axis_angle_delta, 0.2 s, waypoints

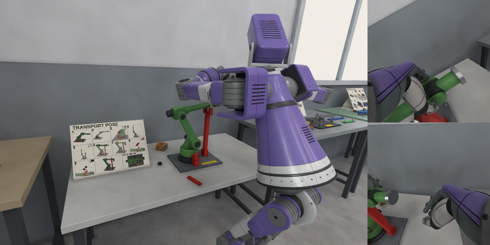R 442 -336 390, 8 52 -85, 95 -29 -9, 8, tips 15 35 125, 24 58 125, 6 58 125, -10 40 66. L 509 -143 389, -2 -15 -99, -99 14 0, 48, tips 16 -16 124, 23 -79 125, 7 -78 125, -10 -43 56. Base. Camera -410 723 614, 79 -54 -29, -55 -83 4

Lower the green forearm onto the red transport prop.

right position: 0.0 0.1 0.0; rotation: 0.55 -0.13 0.83 0.1; gripper: 0.8; thumb: 0.0 0.0 0.0; index: 0.0 0.0 0.0; middle: 0.0 0.0 0.0; ring: 0.0 0.0 0.0
left position: 0.1 -0.2 -2.2; rotation: 0.99 -0.10 0.00 4.5; gripper: 3.4; thumb: 0.2 -4.4 -1.6; index: -0.2 2.4 -0.5; middle: -0.2 2.3 -0.7; ring: 0.0 0.0 0.0
base: 0.0 0.0 0.0
